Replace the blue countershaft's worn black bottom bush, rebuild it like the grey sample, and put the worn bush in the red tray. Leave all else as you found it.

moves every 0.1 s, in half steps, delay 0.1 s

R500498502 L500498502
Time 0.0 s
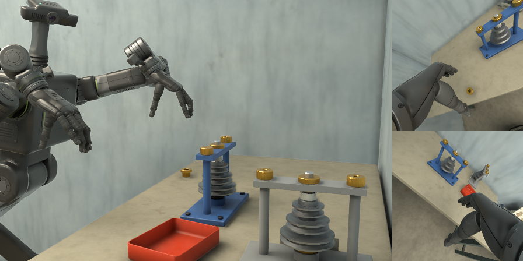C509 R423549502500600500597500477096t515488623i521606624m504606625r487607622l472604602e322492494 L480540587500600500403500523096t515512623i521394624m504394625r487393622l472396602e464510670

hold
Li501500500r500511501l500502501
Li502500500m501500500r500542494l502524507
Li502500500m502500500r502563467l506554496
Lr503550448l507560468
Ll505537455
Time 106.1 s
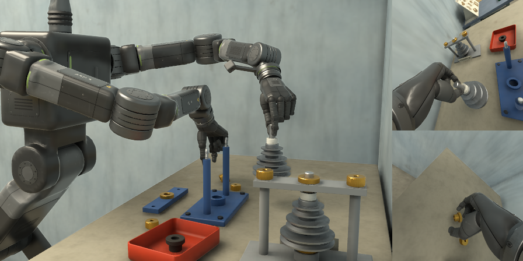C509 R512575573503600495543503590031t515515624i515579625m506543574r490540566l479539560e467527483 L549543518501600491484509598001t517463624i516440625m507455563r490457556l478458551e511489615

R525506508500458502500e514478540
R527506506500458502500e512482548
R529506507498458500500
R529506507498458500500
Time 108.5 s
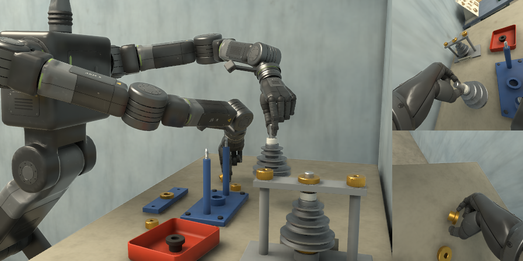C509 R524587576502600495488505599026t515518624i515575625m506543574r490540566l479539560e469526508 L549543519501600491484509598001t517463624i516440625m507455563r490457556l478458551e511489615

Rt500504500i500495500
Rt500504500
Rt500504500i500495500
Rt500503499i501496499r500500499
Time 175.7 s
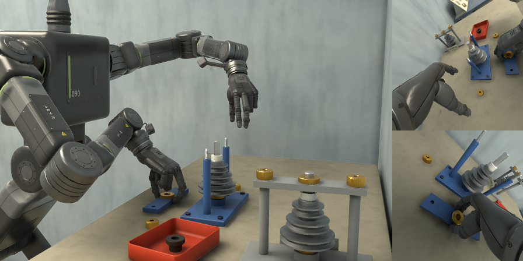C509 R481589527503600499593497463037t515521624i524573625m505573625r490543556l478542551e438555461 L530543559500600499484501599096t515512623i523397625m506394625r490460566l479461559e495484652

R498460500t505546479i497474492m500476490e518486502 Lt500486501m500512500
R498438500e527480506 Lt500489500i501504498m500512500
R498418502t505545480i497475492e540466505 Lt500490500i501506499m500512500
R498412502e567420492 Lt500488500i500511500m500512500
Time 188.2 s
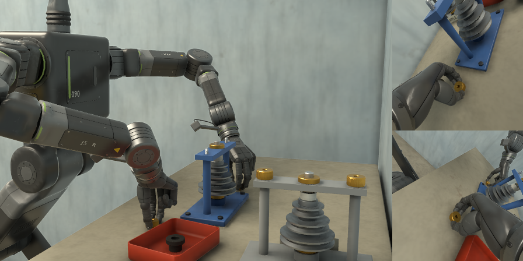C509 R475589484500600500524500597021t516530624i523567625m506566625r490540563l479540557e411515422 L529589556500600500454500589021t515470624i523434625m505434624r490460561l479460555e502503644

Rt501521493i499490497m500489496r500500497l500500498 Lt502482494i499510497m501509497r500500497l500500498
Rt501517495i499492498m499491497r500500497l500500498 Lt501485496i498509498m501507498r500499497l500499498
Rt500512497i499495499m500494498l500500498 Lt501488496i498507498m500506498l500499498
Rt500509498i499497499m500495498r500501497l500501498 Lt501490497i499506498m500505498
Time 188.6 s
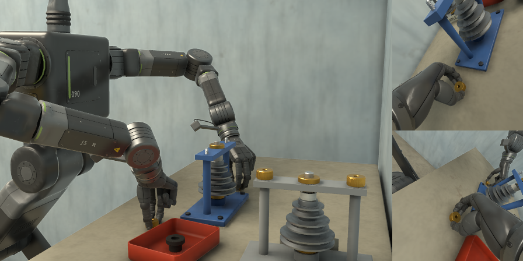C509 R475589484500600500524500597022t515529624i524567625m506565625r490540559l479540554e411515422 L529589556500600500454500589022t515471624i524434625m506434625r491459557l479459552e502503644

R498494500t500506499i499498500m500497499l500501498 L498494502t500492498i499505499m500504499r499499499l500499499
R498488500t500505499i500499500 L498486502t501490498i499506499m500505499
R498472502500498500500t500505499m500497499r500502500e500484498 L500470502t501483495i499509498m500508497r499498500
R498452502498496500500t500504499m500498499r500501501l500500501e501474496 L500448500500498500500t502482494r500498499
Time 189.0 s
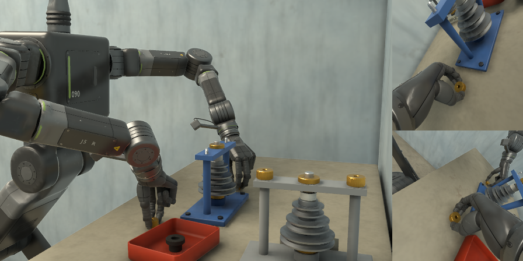C509 R475588484500600500524500597024t515528625i524567625m506566625r490541557l478541552e410515422 L529588556500600500454500589023t515471624i524434625m506434625r490459556l478458551e502502645

R500426500498492500500r500500502e499470496 L498422500500494500500t501484495
R500404502500488500500l501500502e497468495 L498400502500492500500t501486496m500507498
R500388502500488500500t500506498i499497499m500496499e499460496 L498382502500492500500t501488497i498508498
R498382502500486500500t500509498i499496499m500495499r499501499l500500499e499458496 L498378500500492500500i498507498m500506498
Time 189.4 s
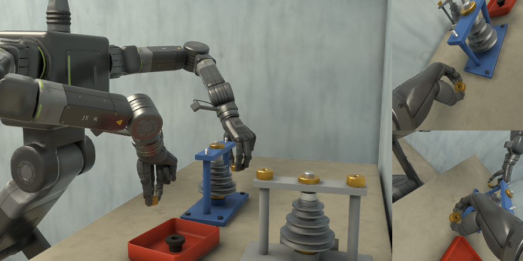C509 R475573484500600500518500598024t515528624i524567625m506566625r490541559l479541554e410509421 L529571556500600500451500587022t515471624i524434625m506434625r490457556l478458551e500495647

R502380502500486500500t500511497m500494498e510458500 L495378493500492500500t501489497
R509382504500484500500t501515496i499494498m500493497r500501498l500501498e520460502 L492380482500490500500t501490498i499506499m500505499e493446496
R532398513500484500500t501514496r500501498e548466513 L481400457500488500500t501491498m500504499e507446471
R564424527500482500500i499493498m500493497l500501499e582474527 L469432426502486500500i500505499e527450436
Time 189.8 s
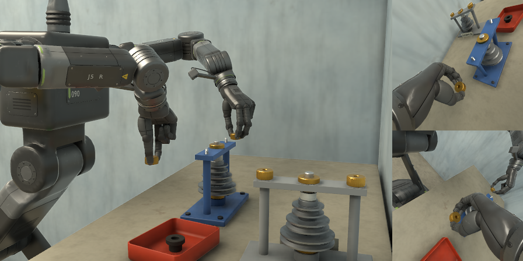C509 R477549484501600500508500600022t515529624i524567625m506565625r490542557l478541552e411501421 L528548554500600500445501584023t515472624i524434626m506434625r490457556l478458551e497485650

R588456536502480502500t501515496m500492497l500500499e609484543 L463468408502488500500t500493499i500504499m500503499e536460412
R605480542500480502500t501517495i499492498m500491497e617494555 L466488406500488500500t500495499i499503499m500502499r500500501
R602494539500482500500t501518495e609498561 L475500429498490500500t500496499r500501502l500501502
R586498536500486498500t501517495e589500559 L482510459i499502499m500501499r500501503l501501503
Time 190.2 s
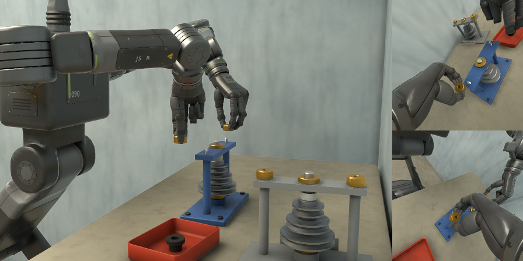C509 R495542491499600500494500600022t515529624i524567625m506565625r490543556l478542551e431497428 L522542536500600500438500579024t515472625i524434626m506434625r490457556l478458551e503477635

R561502528500490498500t501516495 L489512485500480500500t500497499r500501503l501501503
R536510520498494498500t501514496i499493498m500492497 L493506496500448500500t501495499r500501503l501501502
R515512507498478500500t501512497i499494499m500493498 L496500499500422500500t501491498i500504499m500504499
R504508501500448500500 L497496497500412500500t501486496i499507498m500506498r500500499l500500499
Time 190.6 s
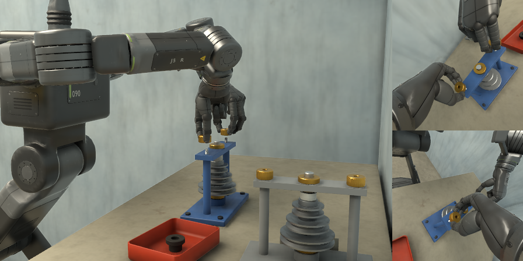C509 R506543496500600500487500599022t515529624i524567625m507565625r490543556l478542551e444498438 L520544533500600500422500562024t515473624i524434625m506434625r490459560l479460555e505476626

R500502498500422498500t500511497i499495499m499494498e555502555 L498498498500410500500t502483495i499509498m500508498r500499497e508482418
R500498500500412498500t500509498 L500498500500410498500t501484496m500507498l500499498
R498496502498412500500t500507498i499497499m500496498 L500496502500428498500t501486496i499508498r500499498l500499498
R497496503498412500500t500506498e552488569 L498496502500462498500t501488497i499507498m500506498r499499498
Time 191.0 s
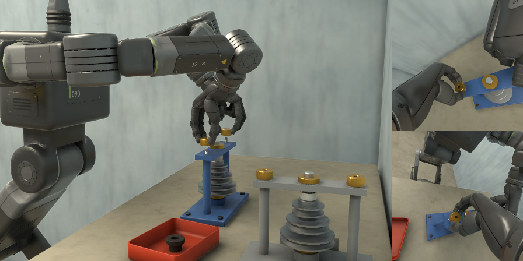C509 R507544496500600500439500579023t515528624i524567625m506565625r490543556l478542551e454499447 L520544532500600500400500506022t515471624i524434625m506434625r490458558l479459553e507473611

R497496503500430500500t500506499r500500501l501500501 Lt501491498i499505499m500504499l500499498
R497496503500462500500t500509498i499496499m500495499e522482531 L497498503t501493499i499504499m500503499l500499499
Rt501515496i499493498m500493498 Lt501495499i499503499m500502499
Rt501518495i499492498m500492497r500500499 Lt501496499i499503499r500501502l501501502
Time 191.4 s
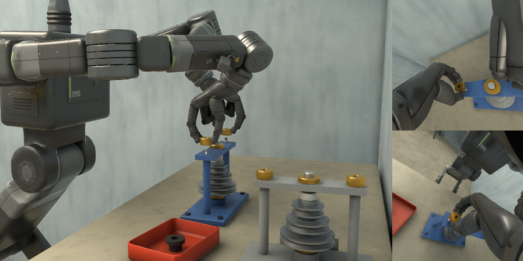C509 R507544497500600500413500550023t515528624i523567625m506565625r490543557l479542552e461497457 L520544533501600500400501496023t515472625i524434625m506434625r490457556l478458551e507473606

R498498498500500500500t501516495i499493498l500500499 Lt500496499i499502499m500501499r500501503l501501503
Rt501514496m500493497 Lt500497499m500501500r500501504l501501503
Rt501513497i499494499 Lt500494498i499503499m500502499
Rt500512497i499495499m500494498 Lt501489497i499505499m500505499r501500500
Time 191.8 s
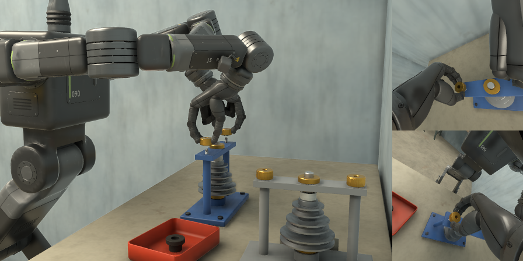C509 R507544496500600500413500550022t515529624i523567625m507565625r490543556l478542551e461496457 L520544533501600500400501496024t516473624i524434625m506433625r490458560l479459554e507473606

R498504502 L498502500t501484496i499508499m500507498r500500498l500500499
R498510502t500510498 L498508500t502479493i499511497m500510496l500499498
R498514500t500509498i499496499m500495498 L498512500t501480494r500499497
R498512500t500507498i500497499m500496498 L498512500t501485496i499509497m499508497l500499498
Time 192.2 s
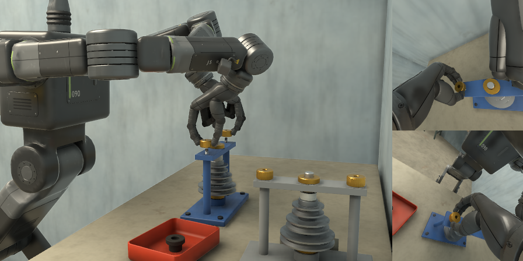C509 R507546496500600500413500550023t515528625i523567625m507565625r490543556l478542551e461497457 L520546533501600500400501496022t516471624i524434625m507434625r490458558l478459553e508474606

R498510500t500506498m500497499l500500501 L498512502t501488497i498507498m499506498r500499498
R498510502i500498499r500500501 L498510502t501490498i499505499m500504499
Rt501509498i499497499m500496499 Lt501492498i499504499l500500499
Rt501514497i499494499m499493498 Lt500493498m500503499
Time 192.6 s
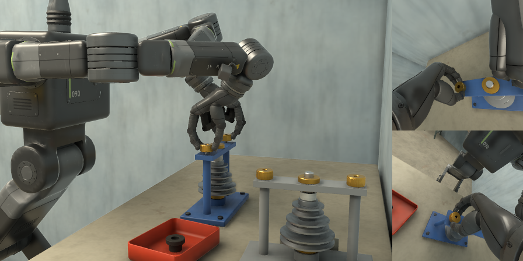C509 R507548496500600500413500550023t515528624i524567625m507565625r490543557l478542552e461499457 L520548533501600500400501496023t516472624i524434625m506434625r490457556l478458551e508475606

Rt502521494i498491498m499490496 Lt500494498i499503499m500502499l501500500
Rt502521493r500500499 Lt500495499r500501502l501501502
Rt502518495i499492498m500492497l501500499 Lt500492498i499504499
R498498502t501515496i499494498m500493497 Lt501487497i499506499m500505499
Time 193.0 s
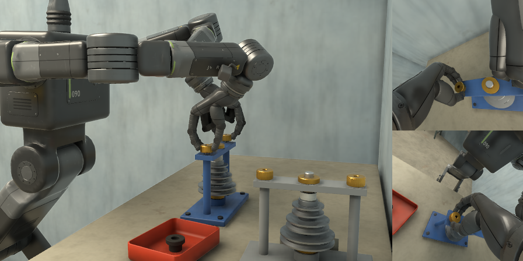C509 R507548496500600500413500550022t515529624i523566625m506565625r490543557l478542552e461498457 L520548532501600500400501496024t516473624i524434625m506434625r490458557l478459552e508475606

R498498502500502500500t501512497i499495499m500494498l500500499 L498498502500502500500t501482495i499509498m500507498r500499499l500500499
R498498502500516500500t500510498i499496499m500495499 L498498502500516500500l500499499
R498498502500536500500t500509498m500496499 L498498502500534500500t501485496i499508498r500499498l500499499e497496530
R498498502498568500500t500508498i500497499 L498498500500568502500t500488497i499506498m500505498l500499499
R498498502500596500500t500507499i500498500m500497499l501500501e446504429 L498498500500596502500t500491498i499505499m500504499e492510590
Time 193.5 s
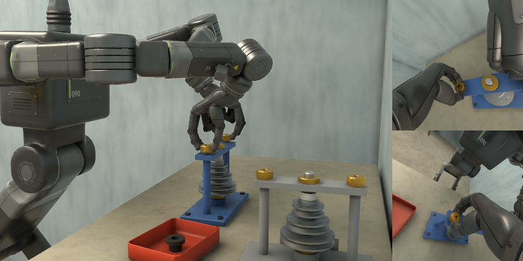C509 R507548496500600500422500563023t515528625i523566625m506565625r490543556l478542551e458499453 L520548533500600500401500512022t516471624i524434625m506434625r490457557l478458552e508475612

R498498502500608498500t500506499m500498499r500500501l501499502 L498498502500608500500t500493498i499504499m500503499
R498498500500608498500t501505499i499499500r500499502 L498498502498608500500t501494499i499503500m500502500l501501501e483504576
R498498500502594500500t501505499m500499500r500499503l501499502 L498500502500594500500t500496499i500502499m500501499r500501502
R498498502502580500500t501504499i500500499r500499503l500499502 L498498502498580500500r500501503l501501502
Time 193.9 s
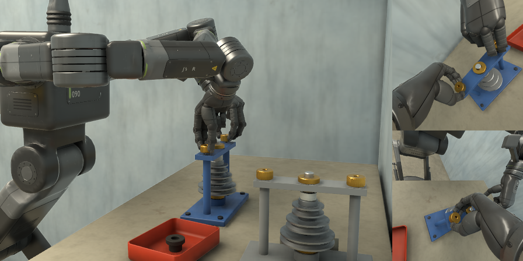C509 R507548496500600499475501597024t514527625i523566625m506565625r490542557l478541552e448499441 L520548533500600501427499569023t515472624i524434626m506434625r490457556l478458551e506476625

R498498502502572498500r500499503l500499503e453484463 L498500500500572500500l500501502
R500498502500570498500t502505499 L498498500500570500500t500493498i499504499m500503499r500501502l500501502e500512508
R498498502500568500500t503509498i500498500m500497498e461468475 L498498500498570500500t501488497i499506499m500505499l500500501
R498498502500568500500t504514497i500496500m500495498r500501499l501501499e467460482 L498498502498570500500t502481495i499509498m500508498r500500499l500499500
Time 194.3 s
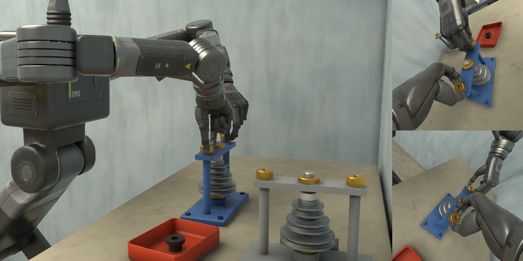C509 R507548496500600500532500595024t513526625i524567624m506565626r490541561l478539556e436495431 L520548533500600501477499597023t515472624i524434625m506434625r490459559l478460554e505479631

R497498503500570500500t504518495i499494499m500493497r500501498l501501498 L498498502498572500500t502477493i499510497m500509497l500499498
R497498503500570500500r500500497 L496498501500572500500t501480494m500508497r500499498
R497498503500572500500t505514496i499496499m500495498r499500497l500500498e487450501 L496498499500574500500t500485496i498507498m500506498r499499498l500499498
R497498503500572500500t505512498i500497500m500496499l500500498 L496498499500574500500t500490498i499504499m500503499
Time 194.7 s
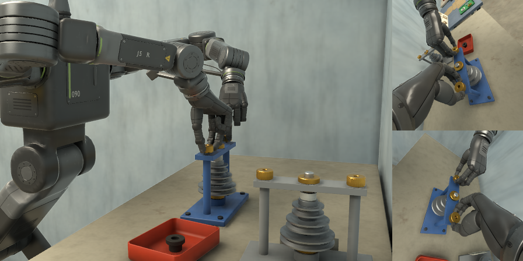C509 R507548496500600500572500569022t513528624i523566625m507564625r490541559l479540554e431486430 L520548533500600500525500597022t516472624i524435625m506435625r490458558l478459552e508489628

R497498505500578500500t505511498r500501498l500501498e509496506 L496498499500580500500t500492498i499503499m501502499r500499498
R497498505500582500500t505510498i500497499m500497499e519526506 L496498501500584500500t499494499i500502500m501501500r500500499l501500500e518524430
R499498504500588498500t506508498i499498499r500501499 L496498501500588500500t499495499i500501500m501500500r500500501l501501501
R499498504498600500500t505506499i499499499m500497499r500500501l500500501 L496498501500600498500t499495499r500501503l501501502e511508406
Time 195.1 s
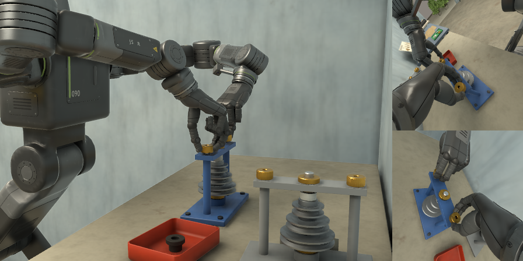C509 R507548496499600500596501529023t513528625i524566625m507565625r490542557l478541552e432486430 L520548532500600500566500575023t515473625i524435625m506435625r490457556l478458551e510494620

R501498506498612500500t504505499m500498499r500500502l500499502 L496498501500612498500t499496499r500501504l501501503
R501498506498618500500t504506499r500499503 L496498501502618498500l500501503e500502379
R501498504498612500500t503506499i500498500r500500501 L498500502502610500500t500497499i500501500
R499498504496570499500t501502500i500499500m500499500r500500499l500501499 L498500502502570500500t500498500i499500500r500500499l500500499
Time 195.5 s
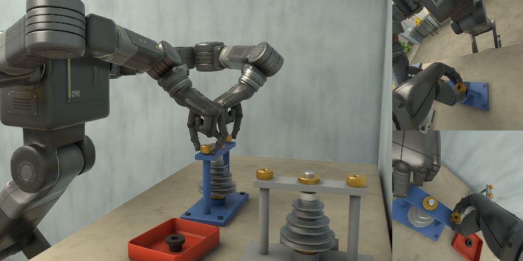C509 R507548496500600501591501458024t514527625i523567625m507565625r490542559l478540553e443485439 L520548532500600499599500513025t516474625i524435625m507434625r490458560l479460554e512496600

R499498504496518499500t500499500i500501500m500501500 L500500502502518498500t499500500i500499500m500499500r500500498
R499498504498454502500t501499500i500502500m500501500e471496473 L500500502503454497500t499501500i500498500m500498500e502494535
R498498502500408502500t501498500i500503500m500502500 L500500502502408498500t499501500i500498500m500497500
R498498500500384500500t501497500i500503500m500502500e422506429 L499498504500384500500t500502500i500497500m500497500e505496606
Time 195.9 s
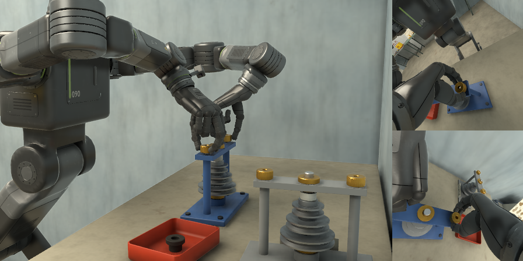C509 R507549496500600500582500442027t513526625i523568625m507567626r490542558l478541552e448485443 L520548532500600500600500494027t516475625i524433625m507433625r490458559l478460554e511496595

R498498500500382500500t500496500i500503500m500503500 L500500502500380500500t500504500i500496500m500496500r500500501
R498496500498392498500i500501500m500503500e441496462 L500498502500392500500t500503500r500500503l500500502e489484604
R500496500500406498500i500499500r500500501l500499501 L500496502500406500500t500501499r500500504l500500503
R500496500500416498500t501499500i500499500r500500502 L500496502500416500500l500500503
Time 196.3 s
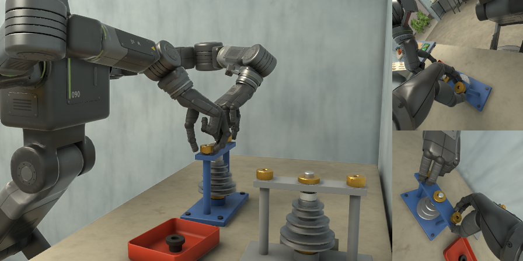C509 R506549496499600500599501516034t514522625i523571625m507570626r490542558l478541552e434486431 L520549532500600500576500566034t516478625i524429625m507429625r490459560l478460554e511495616

R500498498502420500500t501500500r500498503l501498505 L498498502498418500500r500500502
R502496498500422498500i500501501r500497504l501499504e497514493 L498496502498422498500t499500500r500500502l500500502e481454549
R500498500500424498500e512554501 L498498502500424500500r500500502e479434530
R500498502500426498500r500500502l500500502 L498498502500426500500
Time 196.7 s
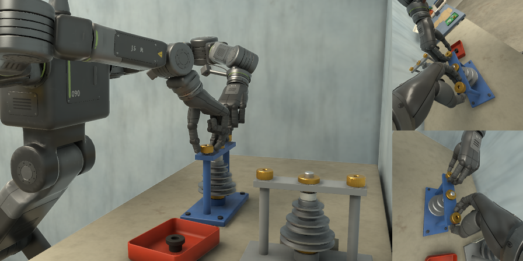C509 R506548496500600500575501566034t514522625i523571625m507572626r490540561l478539556e431488429 L521549532500600500529500596035t515478624i524429625m507428625r490459563l478460557e508489628

R496500501500430500500r500500502 L498498500500432500500r500501501
R498496502500434500500l500500502 L498496500498436500500r500501501l501501501
R498498502500434500500r500500502 L498498502500436500500e489452487
R498500500500434500500r500501501 L496498501500434500500e496480489
